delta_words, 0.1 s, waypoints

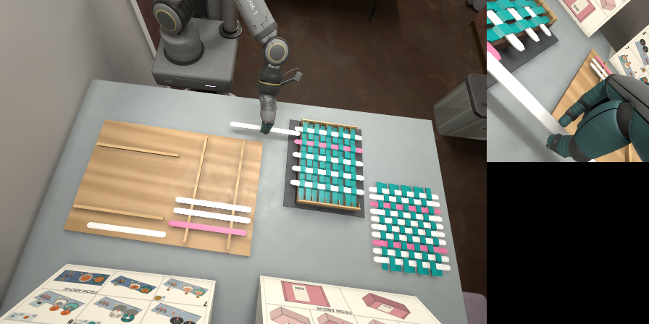R 98 637 336, -2 100 -7, -11 -7 -99, 5, tips 13 27 104, 13 53 105, 5 37 61. Base. Camera 690, 4 94 33, 100 -5 0

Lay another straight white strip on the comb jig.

R right 4 down 8 away 1 tipaway 0 close 2t500502499i500498500m500500500 B500500500
